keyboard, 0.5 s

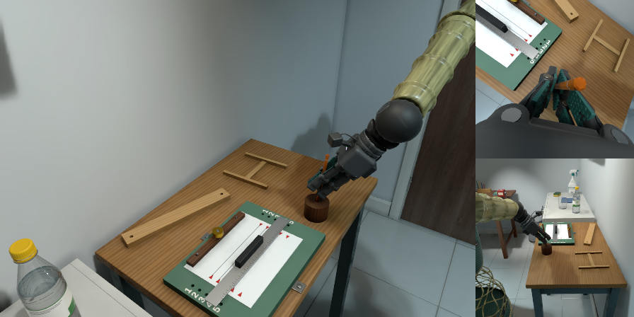R 177 504 664, -58 80 16, 27 0 96, 6. Base. Camera 1375, -2 53 85, 100 4 0

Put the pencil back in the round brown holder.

> a1 f11 w1 x6
